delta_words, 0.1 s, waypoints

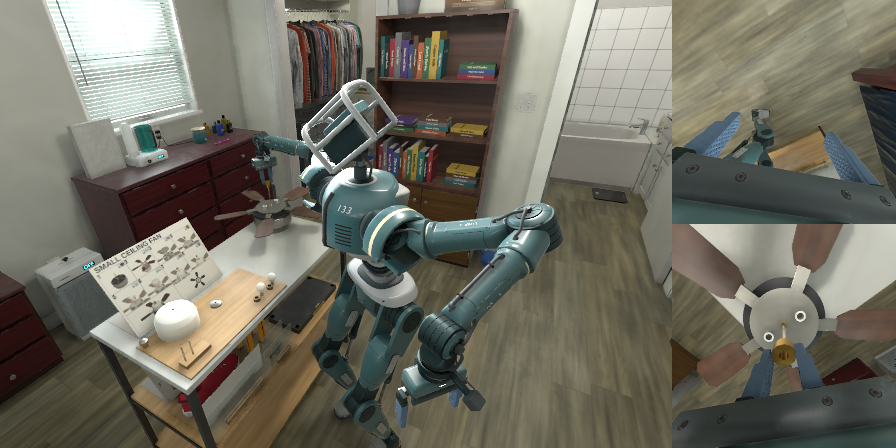R -363 652 1607, 1 100 1, -83 1 -56, 29. L 160 674 427, -1 100 0, -94 -1 -34, 110. Base. Camera 906, -2 49 87, 100 4 0

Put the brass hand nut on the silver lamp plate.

R down 26 tipaway 0 close 29 L right 1 down 1 away 1 tipaway 0 B500500500
